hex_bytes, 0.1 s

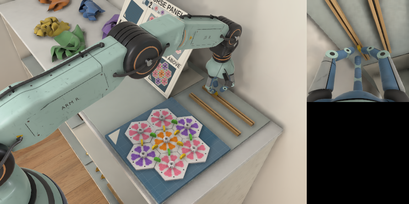R 231 722 747, 8 99 7, -92 5 38, 19, tips 0 -18 147, 15 9 146, -15 8 146. Base. Camera 776, 0 73 68, 100 1 0

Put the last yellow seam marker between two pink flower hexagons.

7F8802838800800800DD8800800800800800800800800800800800800
